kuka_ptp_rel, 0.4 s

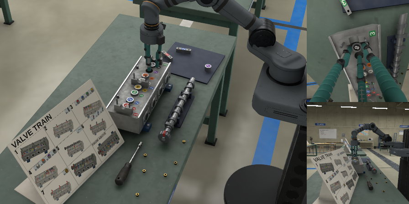R joints 35 -46 48 70 -19 72 -130, 640 1 122, 0 1 -100, -86 -51 -1, 37. Torso joints 755. Base. Camera 61 1521 1320, 26 -70 -66, -94 -35 1

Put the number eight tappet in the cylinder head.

PTP_REL {A1 -0.07, A2 0.05, A3 0.16, A4 -0.07, A5 0.02, A6 -0.13, A7 0.02}
GRIP(52.2)
